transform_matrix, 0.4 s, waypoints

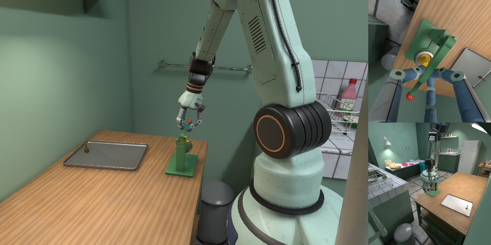R 267 -325 986, 18 2 -98, 98 1 18, 8, tips 0 -17 146, 6 8 143, -7 7 143. Base. Camera 137 503 1324, 15 -92 -36, -98 -17 4
matrix: -0.015 0.983 0.183 0.267 1.000 0.011 0.023 -0.325 0.021 0.184 -0.983 0.986; gripper: 0.008; thumb: 0.000 -0.017 0.146; index: 0.006 0.008 0.143; middle: -0.007 0.007 0.143
base: 0.000 0.000 0.000

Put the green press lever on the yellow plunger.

matrix: -0.010 0.999 0.039 0.268 1.000 0.009 0.027 -0.324 0.027 0.039 -0.999 0.982; gripper: 0.000; thumb: 0.000 0.001 0.137; index: -0.004 -0.004 0.134; middle: 0.005 -0.003 0.134
